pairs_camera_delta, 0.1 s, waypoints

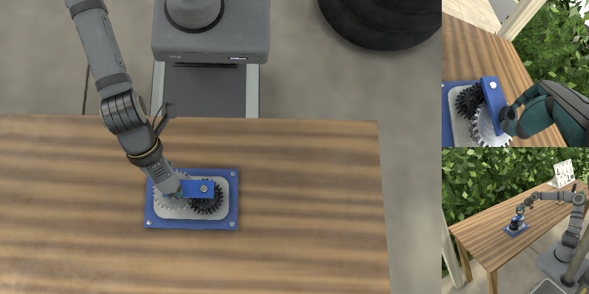R -98 79 910, 0 29 96, 49 84 -25, 13, tips 13 21 104, 13 55 105, 6 37 53. Base. Camera 1035, 0 -28 -96

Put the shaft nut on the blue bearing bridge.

position x=+0 y=+0 z=+2 rotation rx=+0.0 ry=+4.1 rz=+13.6 grip=-13 thumb thumb_x=+1 thumb_y=+13 thumb_z=-4 index index_x=+2 index_y=-13 index_z=-4 middle middle_x=+0 middle_y=+0 middle_z=+0 | base forward=+1 left=+0 turn_left=+0.0
